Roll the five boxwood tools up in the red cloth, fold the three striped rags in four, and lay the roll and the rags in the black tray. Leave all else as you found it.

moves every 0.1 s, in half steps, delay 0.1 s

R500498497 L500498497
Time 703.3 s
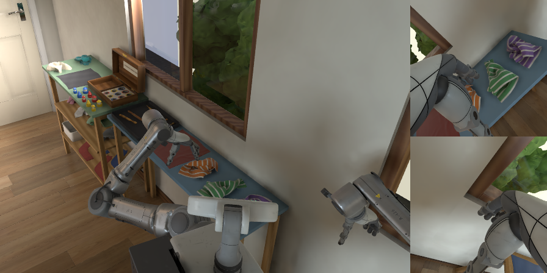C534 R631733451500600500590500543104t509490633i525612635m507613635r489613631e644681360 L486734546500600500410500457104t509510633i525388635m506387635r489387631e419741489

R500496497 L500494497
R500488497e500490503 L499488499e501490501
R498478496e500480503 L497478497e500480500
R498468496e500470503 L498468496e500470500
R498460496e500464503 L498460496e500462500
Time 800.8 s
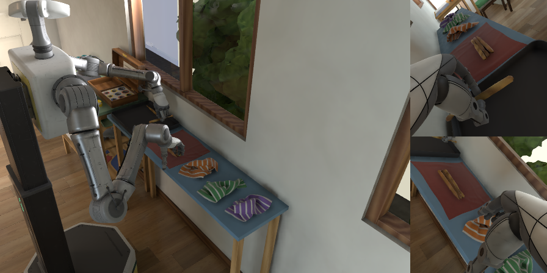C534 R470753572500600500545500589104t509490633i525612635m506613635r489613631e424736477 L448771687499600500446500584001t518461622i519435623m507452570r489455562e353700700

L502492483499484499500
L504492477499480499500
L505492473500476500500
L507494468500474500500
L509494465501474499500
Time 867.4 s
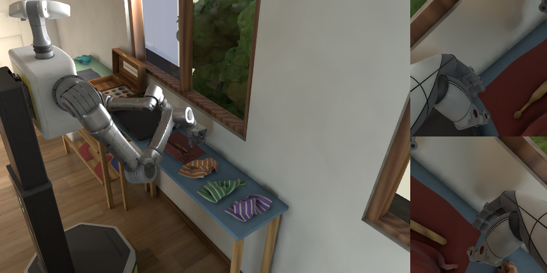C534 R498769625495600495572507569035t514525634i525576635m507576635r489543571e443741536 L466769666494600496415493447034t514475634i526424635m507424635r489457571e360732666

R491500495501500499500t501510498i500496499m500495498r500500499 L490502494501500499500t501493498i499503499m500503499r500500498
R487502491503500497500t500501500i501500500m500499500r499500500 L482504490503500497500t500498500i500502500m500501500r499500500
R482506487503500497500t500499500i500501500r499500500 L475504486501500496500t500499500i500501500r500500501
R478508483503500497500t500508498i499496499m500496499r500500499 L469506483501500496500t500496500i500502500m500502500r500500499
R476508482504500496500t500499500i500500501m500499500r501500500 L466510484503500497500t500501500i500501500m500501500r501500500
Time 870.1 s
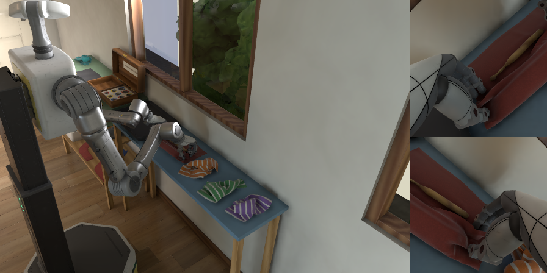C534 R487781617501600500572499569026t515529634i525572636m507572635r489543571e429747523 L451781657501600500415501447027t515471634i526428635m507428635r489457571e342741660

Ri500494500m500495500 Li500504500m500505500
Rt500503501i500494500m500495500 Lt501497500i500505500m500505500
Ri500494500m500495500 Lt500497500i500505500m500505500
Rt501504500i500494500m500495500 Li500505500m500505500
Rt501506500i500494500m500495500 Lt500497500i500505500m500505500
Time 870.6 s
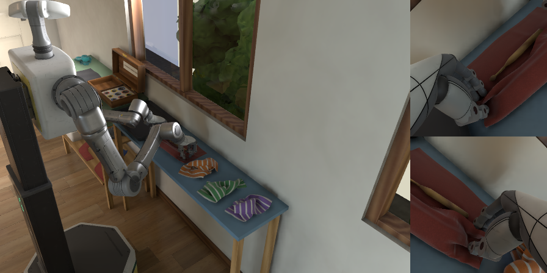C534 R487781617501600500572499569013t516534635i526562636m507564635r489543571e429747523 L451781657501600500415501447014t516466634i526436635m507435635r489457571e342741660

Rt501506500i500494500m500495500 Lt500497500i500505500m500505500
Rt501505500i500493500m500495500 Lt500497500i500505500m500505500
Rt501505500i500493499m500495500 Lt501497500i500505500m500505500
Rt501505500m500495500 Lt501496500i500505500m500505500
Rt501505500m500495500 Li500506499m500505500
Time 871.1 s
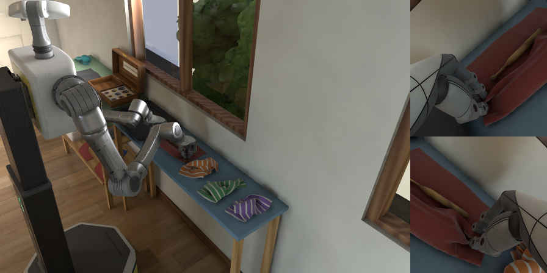C534 R487781617501600500572499569000t517541635i526554636m507556636r489543571e429747523 L451781657501600500415501447002t517462634i526443636m507443635r489457571e342741660

Rt501507499m500496499 Lt501496501i500505499m500505500
Rt501508499m500496499 Lt501496500
Rt501507498 Lt501494500
Rt501511496i498495498m499494497r500500498 Lt501492499
Rt502515495i497493497m499492496r500500497 Lt501493498i498504499m499505498
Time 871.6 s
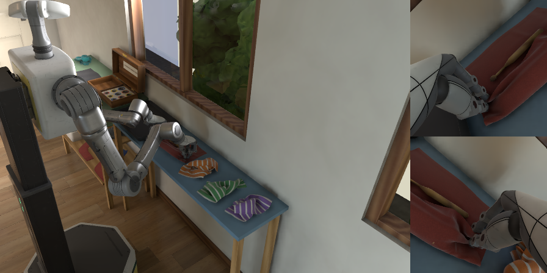C534 R487781617501600500572499569000t517542636i527554636m508554637r489543571e429747523 L451781657501600500415501447000t517460636i527447636m507446637r489457571e342741660

Rt502515495r500500497 Lt501488496i498506498m499507497r500500497
Rt502515496r500500497 Lt502485495i497507497m499509496
Rt502514496r500500497 Lt502485495r500500497
Rt502514495r500500497 Lt502485495r500500497
Rt502514495r500501497 Lt502485495r500500497
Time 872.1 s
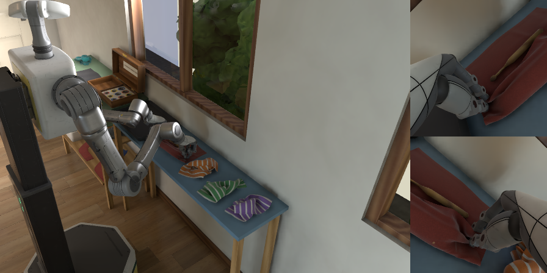C534 R487781617501600500572499569000t517543636i526554635m508554636r489543566e429747523 L451781657501600500415501447000t517460635i526447635m508447637r489457568e342741660

Rt502514495r500501497 Lt502485496r500500497
Rt502514496r500501497 Lt502485496r500499497
Rt502514496r500501497 Lt502485496r500499497
Rt502514496 Lt502485495r500499497
Rt502514495r500501498 Lt502485495
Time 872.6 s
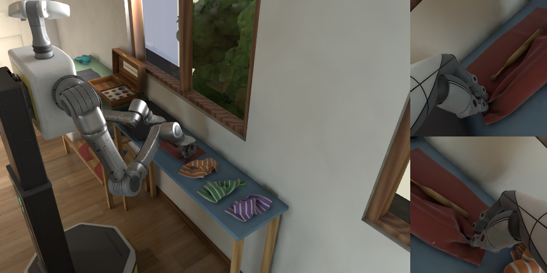C534 R487781617501600500572499569000t517543636i526554635m508553636r489545562e429747523 L451781657501600500415501447000t517460636i526447635m508447637r489456563e342741660

Rt502514495r500502499 Lt502485495r500499498
Rt502514495 Lt502485495
Rt502514495 Lt502485495r500498499
Rt502514496 Lt502485495
Rt502514496 Lt502485495
Rt502514496 Lt502485496
Rt502514495 Lt502485496
Rt502514495 Lt502485496
R499496499t502514495 L499496499t502485495
R497492497501500499500t502514495 L497492497501500499500t502485495
R493484496t502514496 L496486496t502485495
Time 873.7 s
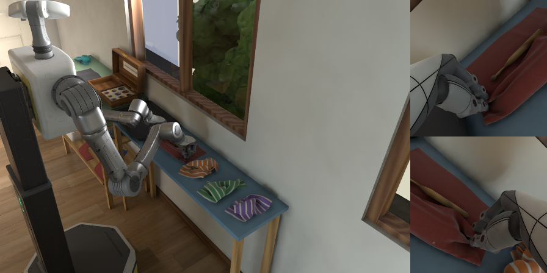C534 R487781617501600500572499569000t517543635i526554635m508553636r489547560e429747523 L451781657501600500415501447000t517460636i526447635m508446637r489453560e342741660

R490478494503500497500t502514496 L494478495503500497500t502485495
R488476492504500496500t502514496 L493476493504500496500t502485495
R490478491505500497500t502514495 L491478492502500494500t502485495
R490480491505500497500t502514495 L488482492502500494500t502485495
R488484489504500496500t502514495 L488484492504500496500t502485495
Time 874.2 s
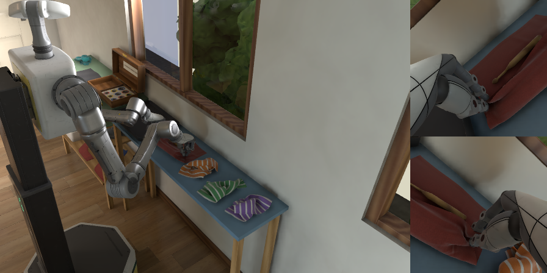C534 R485776616503600503572495569000t517543636i526554635m508553636r489547560e427748521 L450777655504600502415505447000t517460636i526447635m508447637r489453560e340742659

R484488488505500494500t502514496 L488486489504500496500t502485495
R481490486507500493500t502514496 L485488487504500493500t502485495
R479490484508500491500t502514496e479502473 L482488487504500493500t502485496e480502498
R478490483508500491500t502514495 L482490487505500491500t502485496e480502498
R478492483508500491500t502514495 L484492485505500491500t502485496
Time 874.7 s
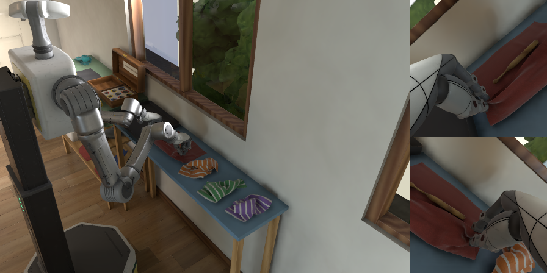C534 R482773613509599509572487569000t517543636i526554635m508553636r489547560e422749515 L447773653510599506416511447000t517460636i526447635m508447637r489453560e336743658

R479496484508500491500t502514495 L481496486504500493500t502485495
R478500483508500491500t502514496 L481498486504500493500t502485495
R475502483508500491500t502514496 L479504484505500494500t502485495
R472506480509500490500t502514496 L478508483505500494500t502485495
R472510478512500489500t502514495 L478510480505500491500t502485495
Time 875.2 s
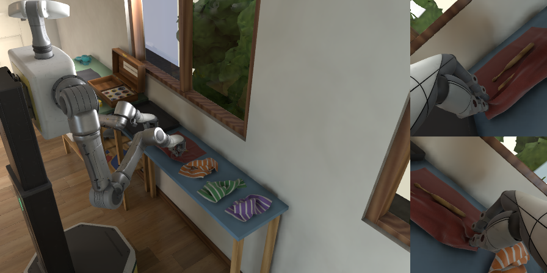C534 R476772609517597516570477567000t517543636i526554635m508553636r489547560e413749507 L442772650516598510417519448000t517460636i526447635m508447637r489453560e329744656

R472514478512500489500t502514495 L478512480505500491500t502485495
R475514480509500490500t502514495 L478514483504500493500t502485495
R479512484508500491500t502514495 L482512487502500494500t502485495
R485510490505500494500t502515495 L488508489t502485495
R491506495t502515495 L493506493501500499500t502485496
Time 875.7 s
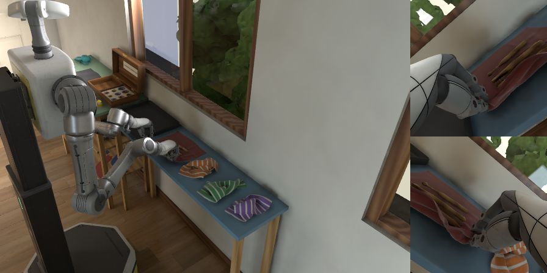C534 R470776604526594524567465565000t517543635i526553635m508553636r489547560e399749500 L437776645523596514418527449000t517460636i526447635m508447637r489453560e322746651

R496502496501500499500t502515495 Lt502485496
Rt502515495 Lt502485496
Rt502515495 Lt502485495
Rt502515495 Lt502485495
Rt502515495 Lt502485495
R500500497500496500500t502515495 Lt502485495
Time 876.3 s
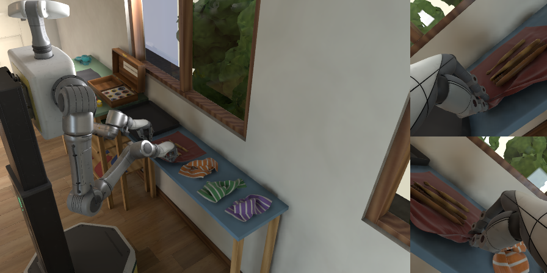C534 R469776603527593526567463564000t517543635i526553635m508553636r489547560e396749499 L437776645523596514418527449000t517460636i526447635m508447637r489453560e320746650

R498500496501492499500t502515495 L496500499499500501500t502485495
R499502492503486500500t502515495 L493502499497500503500t502485495e502496510
R501502490503478500500t502515495 L493504499498500506500t502485495
R501504490503472500500t502515496 L491506498496500507500t502485495
R501506487503470497500t502515496 L490508496496500507500t502485496
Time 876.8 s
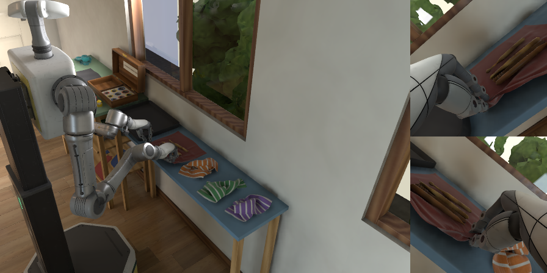C534 R469777602525592529560462570000t517543635i526553635m508553636r489547560e402747493 L436777645521597513418525449000t517460636i526447635m508447637r489453560e321746652

R500506484504470498500t502515495 L489508498496500507500t502485496
R499504486504470498500t502514495 L487508499495500509500t502485496
R499504486503472500500t502514495 L489506501495500509500t502485495
R501506487503474500500t502514495 L492506501495500506500t502485495
R501504490503480500500t502514495 L493504502t502485495
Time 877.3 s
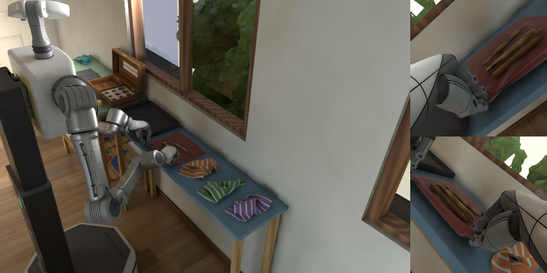C534 R469779599518591537539459582000t517543636i526554635m508553636r489547560e420738479 L433780644514599509416517448000t517460636i526447635m508447637r489453560e321746652

R501502493501486499500t502514496 L493502502499500501500t502485495
Rt502514496 L493500502500500503500t502485495
Rt502514496 Lt502485495
Rt502514495 Lt502485495i498508497
Rt502514495 Lt502485495
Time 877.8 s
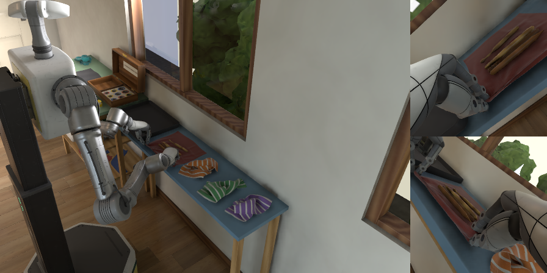C534 R470779598514590540529457586000t517543635i526555636m508553636r489547560e428733475 L432780644512599507416514448000t517459635i526446636m508447637r489453560e321745652

Rt502514495 Lt502485495
Rt502514495 Lt502485495
Rt502514495 Lt501488496i498505498m499505496
Rt502514495 Lt500497498i499496500m499496498r500502504
Rt501513496 Lt499507499i499490500m499485499r500503507
Rt501513496 Lt498512499i499484500m499483500r500501506
Rt501513496 Lt498512500i499485500m500486500r500501506
Rt501513496 Lt499506500i500491500m500494500r500501505
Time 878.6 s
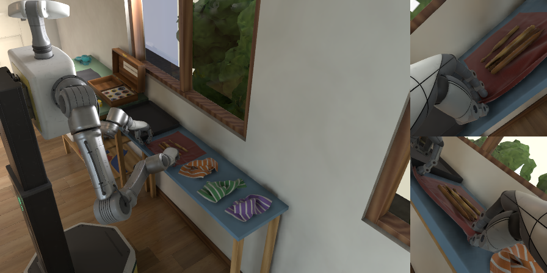C534 R470779598514591540530458586000t517544635i526555636m508553636r489547560e429733475 L432780644511599507416514448018t516467634i526434636m507431636r489455567e321745652

Rt501513495
Rt501513495
Rt501513495
Rt502514496
Rt502514496
Rt502514496
Rt502513496
Rt502513495
Rt502513495
Rt502513495
Rt502514496
Rt502514496
Rt502514496
Rt502513496 L499496499
Rt502513495 L500494500
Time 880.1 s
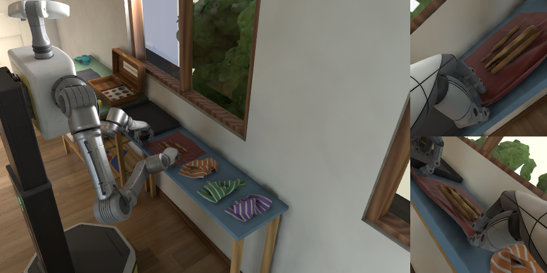C534 R470779598514591540530458586000t517544635i526555636m508553636r489547560e428733475 L432780644512599508416514448026t515470634i526428635m507428636r489457571e321745652

Rt502513495 L500488500499500501500
Rt502513495 L499482501497498503500
Rt502514496 L499476501496498504500
Rt502514496 L501474501496498504500
Rt502514496 L501474501498498506500
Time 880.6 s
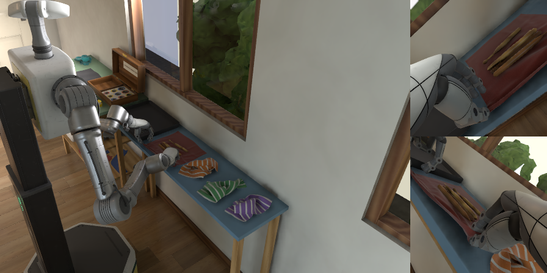C534 R470779598514591540530458586000t517543635i526554636m508553636r489547560e428733475 L432777644510599506416511447026t515470634i526428635m507428636r489457571e322745653

Rt502513496 L501478501498498506500
Rt502513495 L507480501496498504500
Rt502513495 L518482500497496503500
Rt502513495 L533482499499494504500e551498500
Rt502514496 L548484497499490504500e568498493
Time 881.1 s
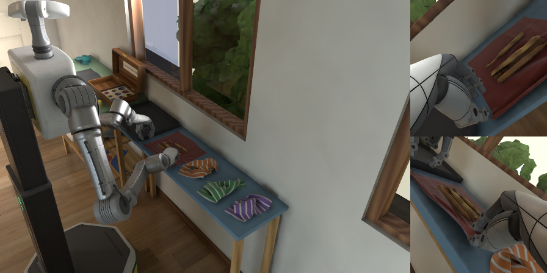C534 R470779598514591540530458586000t517544635i526554636m508553636r489547560e428733475 L434772645505600503417506445026t515470634i526428635m507428636r489457571e328745653

Rt502514496 L559482496497488503500e576496487
Rt502514496 L561484495497488503500
Rt502513496 L552486495499492501500
R496498499t502513495 L538490496499494501500e550488501
Rt502513495 L521494497e532488509
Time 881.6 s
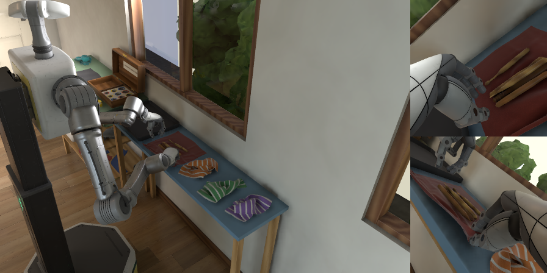C534 R470780598514591540530458586000t517544635i526555636m508553636r489547560e428733475 L449768644502600501422502437026t515470634i526428635m507428636r489457571e346744650

Rt502513495 L508496499500498500500e515494508
Rt502514496
Rt502514496 L497498500
Rt502514496
Rt502513496
Rt502513495
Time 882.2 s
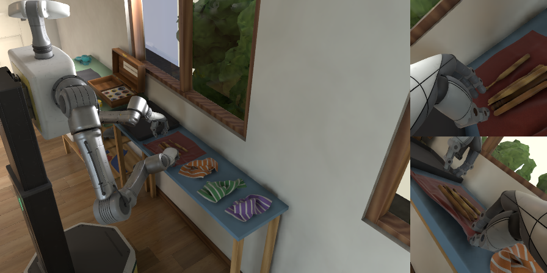C534 R470779598514591540530458586000t517544635i526555636m508553636r489547560e428733475 L452768643501600501423501436026t515470634i526428635m507428636r489457571e350743651

Rt502513495 L497498503
Rt502513495
Rt502514496
Rt502514496
Rt502514496
Rt502513495
Rt502513495 Lt500501500i500499500m500501499
Rt501513495 Lt499508501i499490502m499507496
Rt502514496 Lt496522502i497475502m499522476
Rt502514496 Lt495529501i495468500m499525458
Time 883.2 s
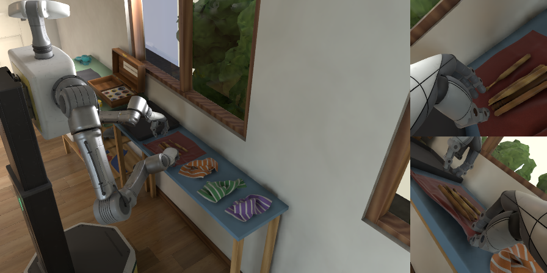C534 R470779598514591540530458586000t517543635i526554636m508553636r489547560e428733475 L452768644501600501423501436028t515472634i526425636m507430634r489457571e350743651

Rt502514496 Lt496528498i493472497m502514455
Rt502513496 Lt497520496i493484496m501502473
Rt502513495 Li496493498m500500488
Rt502513495 Lt499505499m500500495
Rt502513495
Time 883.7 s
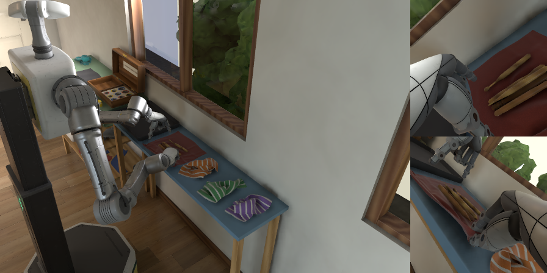C534 R470779598514591540530458586000t517544635i526555636m508553636r489547560e428733475 L452768644501600501423501436072t509509633i517388634m507453583r489457571e350743651

Rt502514496
Rt502514496 Lt501495501i500502501
Rt502514496 L500500500t501492501i499505501
Rt502513496 L503500500t502489500i500509501
Rt502513495 L507500498500498500500t502489500i500509500e512494508
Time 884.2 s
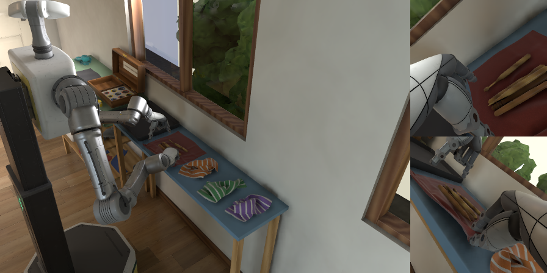C534 R470779598514591540530458586000t517544635i526555636m508553636r489547560e428733475 L452768644501600501423501436064t510504634i516394636m506453580r489457571e350743651

Rt502513495 L511500499t502490499i500505499e518490513
Rt502513495 L514500499500496500500t502490496i500503498e521488516
Rt502514496 L518500497t503490493i500504499e523488513
Rt502514496 L520500496500496500500t503490490i500507496e524490503
Rt502514496 L521502497500496500500t502490492i500510493
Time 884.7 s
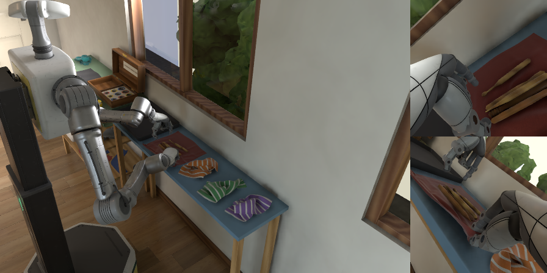C534 R470779598514591540530458586000t517544635i526554636m508553636r489547560e428733475 L456768643501600501425501434041t513486628i516404635m506453580r489457571e354740654

Rt502513495 L524502497499496499500t502490495i500510490
Rt502513495 L525502496499496499500i500510492
Rt502513495 L525502496500496500500t501496500i501509495
Rt502514496 L525502496500496500500i501510498
Rt502514496 L524504497500496500500i500506499
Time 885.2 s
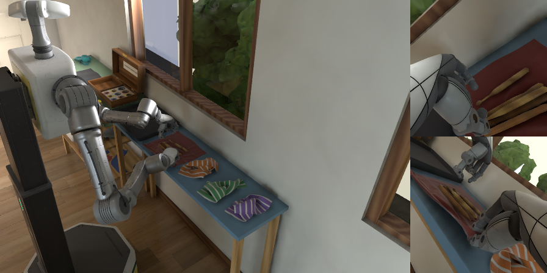C534 R470779598514591540530458586000t517543635i526554636m508553636r489547560e428733475 L463769642500600501428501431022t515475622i517421624m506453580r489457571e361739651

Rt502514496 L524504497500496500500t500498500i500505500
Rt502513496 L521502497499496499500t501496500i501504500
Rt502513495 L518504497
Rt502513495 L515504498500498500500t500498499
Rt502513495 L514504499t500495499i500506499m500500497r500499497
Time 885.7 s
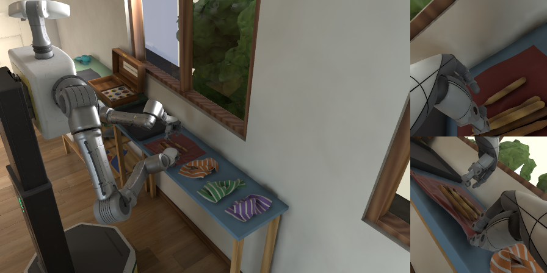C534 R470779598514591540530458586000t517544635i526554636m508553636r489547560e428733475 L469771641500600500430500429014t516471622i518428623m506453580r489457571e367737649

Rt502514496 L511504499t500499500i499501500m501500500r500499500
Rt502514496 L508508499t500496500i500503499m500500499r500500499
Rt502514496 L508510499t500501501i500498501m500500502r500501502
Rt502513496 L508512499t500501500
Rt502513495 L507512498r500500501
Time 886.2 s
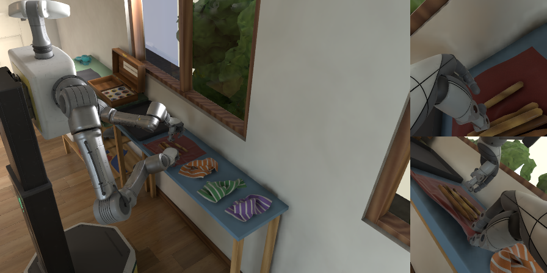C534 R470779598514591540530458586000t517544635i526555636m508553636r489547560e428733475 L473773641500600500430500429010t517469622i518430623m507453579r489457571e370736647

Rt502513495 L506512500
Rt502513495 L506512500
Rt502514496 L506514500
Rt502514496 L504512498
Rt502514496 L503508500
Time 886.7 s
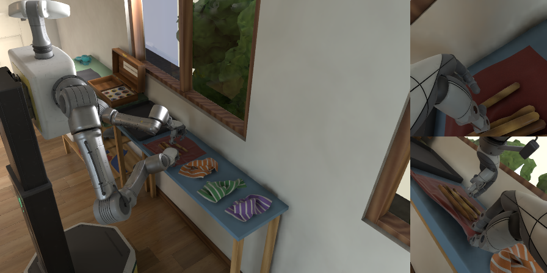C534 R470779598514591540530458586000t517544635i526554636m508553636r489547560e428733475 L475777641500600500430500429012t516470622i518429624m507453580r489457571e372736646

Rt502513496 L501506501
Rt502513495
Rt502513495
Rt502513495 L497498500
Rt502514496
Rt502514496
Rt502514496
Rt502513496 L499502501
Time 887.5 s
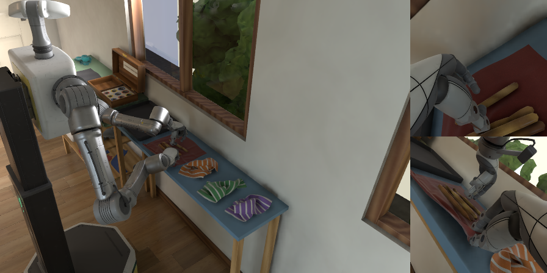C534 R470779598514591540530458586000t517544635i526554636m508553636r489547560e428733475 L476779641500600500430500429012t516470622i518429624m507453580r489457571e372736645

Rt502513495 L500504503
Rt502513495 L502508504e505496507
Rt502513495 L503510503
Rt502514496 L502512504
Rt502514496 L503510503
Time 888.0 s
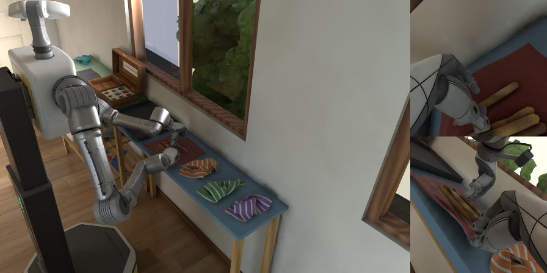C534 R470779598514591540530458586000t517543635i526554636m508553636r489547560e428733475 L477781642500600500430500429012t516470622i518429624m507453580r489457571e372735646

Rt502514496 L502510504
Rt502513495 L500508503
Rt502513495 L500508503
Rt501513495 L500506503
Rt502514496 L500504503
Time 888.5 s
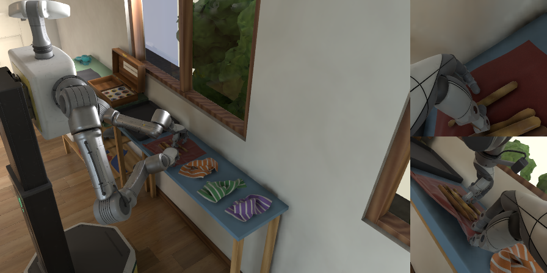C534 R470779598514591540530458586000t517544635i526554636m508553636r489547560e428733475 L478784642500600500430500428012t516470622i518429624m507453580r489457571e373735646

Rt502514496
Rt502514496
Rt502513495
Rt501513495 Li499499499
Rt501513495
Rt502514496
Rt502514496
Rt502514496 Lt500496500i500504500
Rt502513495
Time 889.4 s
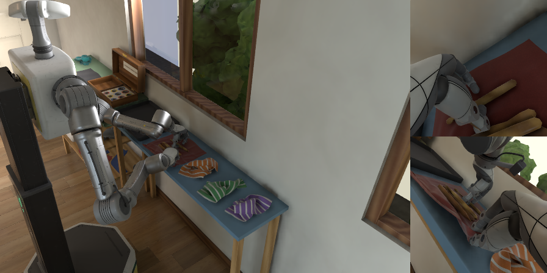C534 R470779598514591540530458586000t517544635i526554636m508553636r489547560e428733475 L478784643500600500430500429013t516470622i518428623m507453580r489457571e373735646

Rt501513495 Lt501496500
Rt501513495 Lt501496500i501504500
Rt502514496 Lt501496500i501504500
Rt502514496 Lt501496500i501504500
Rt502514496 Lt501496500i500504500
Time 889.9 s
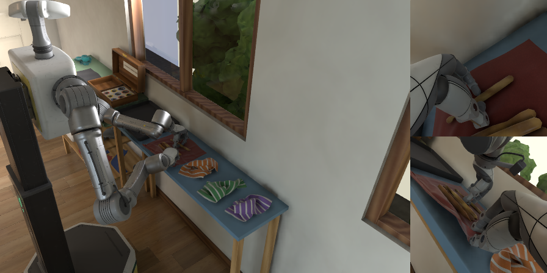C534 R470779598514591540530458586000t517544635i526554636m508553636r489547560e428733475 L478784643500600500430500429003t517463622i519434623m507453580r489457571e373735646

Rt502513495 Lt500501500i500502500
Rt502513495 Lt500497499i500503499r500500499
Rt502513495 Lt501494499i501505498m500500497r500500497
Rt502514496
Rt502514496 Lt500495499m500500496r500500497
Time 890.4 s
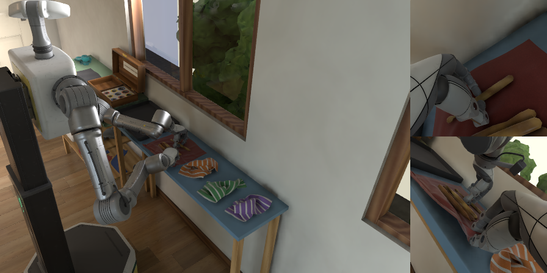C534 R470779598514591540530458586000t517543635i526554635m508553636r489547560e428733475 L478784643500600500430500429001t518461622i519436624m507453578r489456569e373735646

Rt502514496 Li500505498m500500497r500500497
Rt502513495 Lm500500497r500500497
Rt502513495 Lm500500497r500500497
Rt502513495
Rt502514496 Lm500500497r500499497
Rt502514496
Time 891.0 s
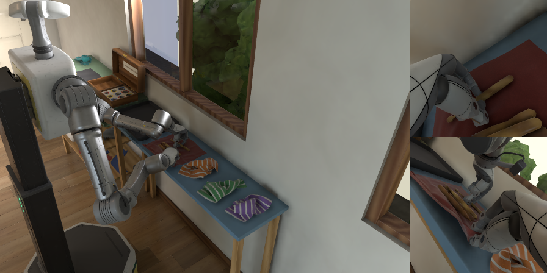C534 R470779598514591540530458586000t517543635i526554635m508553636r489547560e428733475 L478784643500600500430500429000t518461622i519436624m507453573r489456565e373735646

Rt502514496
Rt502513496 Lm500499498r500498499
Rt502513495
Rt502513495
Rt502514495
Rt502514496
Rt502514496
Rt502514496 L497494500
Rt502514495 L497488500
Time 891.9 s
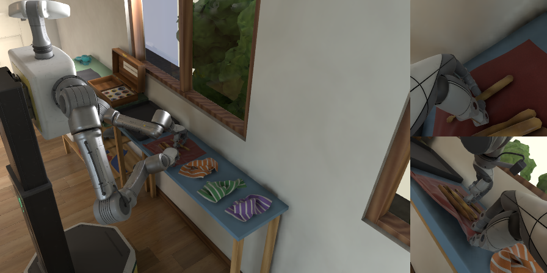C534 R470779598514591540530458586000t517544635i526554636m508553636r489547560e428733475 L478784643500600500430500429001t518461622i519436624m507452569r489454562e373735646

Rt502513495 L497482500
Rt502513495 L497480500
Rt502514496 L499478501
Rt502514496m498494497 L497478500
Rt502514496 L494476498501502499500
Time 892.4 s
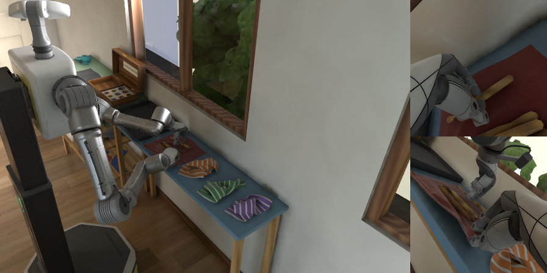C534 R470779598514591540530458586000t517544635i526554635m508553636r489547560e428733475 L478780643500600500430500429001t518461623i519436624m507452569r489454562e373735646

Rt502514495 L491478495503502497500
Rt502513495 L490478494504502496500
Rt502513495 L490480494504502496500
Rt502513496 L493482493504504496500
Rt502514496 L494488495
